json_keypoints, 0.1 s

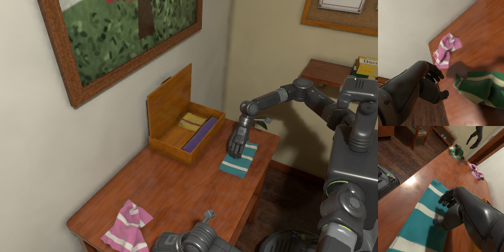R 478 -101 34, 0 0 -100, -3 100 0, 43, tips 15 18 124, 21 76 126, 4 76 125, -13 77 121, -28 79 109. L 492 529 106, 0 0 -100, -100 0 0, 33, tips 15 -22 125, 21 -71 125, 4 -71 125, -13 -71 122, -28 -73 109. Camera 237 894 982, 37 -69 -62, -88 -47 0
{"right": {"points": [478.1, -100.9, 153.8, 479.4, -132.9, 33.9, 477.4, -69.7, 33.7], "thumb": [14.6, 18.1, 124.4], "index": [21.0, 76.2, 125.7], "middle": [3.9, 76.3, 125.2], "ring": [-12.9, 76.8, 121.4], "little": [-27.7, 78.6, 109.1]}, "left": {"points": [492.4, 529.9, 226.4, 465.6, 529.5, 106.5, 519.1, 529.4, 106.4], "thumb": [15.4, -22.5, 124.6], "index": [21.0, -71.1, 125.1], "middle": [3.7, -70.9, 125.4], "ring": [-12.8, -71.2, 121.6], "little": [-27.7, -73.1, 109.3]}}

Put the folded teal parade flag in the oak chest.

{"right": {"points": [478.1, -100.7, 139.8, 479.4, -132.7, 19.9, 477.4, -69.4, 19.7], "thumb": [14.7, 17.8, 124.4], "index": [21.0, 76.2, 125.6], "middle": [4.0, 76.4, 125.2], "ring": [-12.9, 76.8, 121.3], "little": [-27.6, 78.8, 109.1]}, "left": {"points": [492.4, 529.9, 226.5, 465.5, 529.5, 106.5, 519.1, 529.3, 106.4], "thumb": [15.5, -22.3, 124.6], "index": [20.9, -71.1, 125.0], "middle": [3.7, -71.0, 125.3], "ring": [-12.8, -71.3, 121.5], "little": [-27.7, -73.2, 109.3]}}
